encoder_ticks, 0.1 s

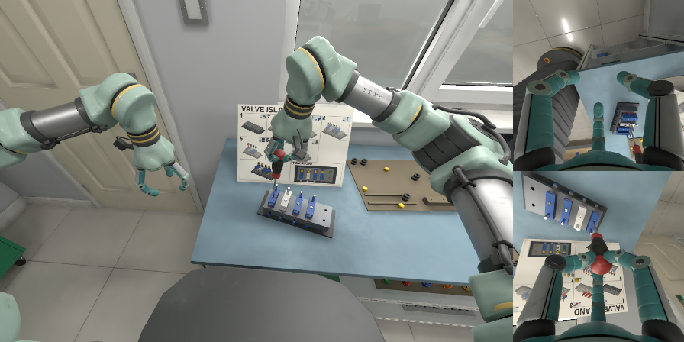R joints 87 19 -69 98 -140 125 146, 512 -25 1035, 13 14 -98, 37 91 18, 14, tips 0 -12 143, 12 10 144, -16 8 144. L joints 90 55 -82 116 -128 119 39, 440 274 979, 0 0 -100, 95 32 0, 63, tips 0 39 147, 34 -20 147, -34 -20 146. Torso joints 357. Base. Head 5 46. Camera 108 8 1393, 69 6 -72, 8 -100 0
3039,2264,1260,3167,453,3473,3705,14,0,-12,143,12,10,144,-16,8,144,3068,2677,1111,3369,595,3402,2496,63,0,39,147,34,-20,147,-34,-20,146,357,0,0,2048,2101,2568

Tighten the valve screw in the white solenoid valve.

3042,2264,1262,3166,455,3475,3704,0,0,-6,140,-13,5,129,9,-1,129,3068,2677,1112,3369,595,3402,2496,63,0,39,147,34,-20,147,-34,-19,146,358,0,0,2048,2101,2568
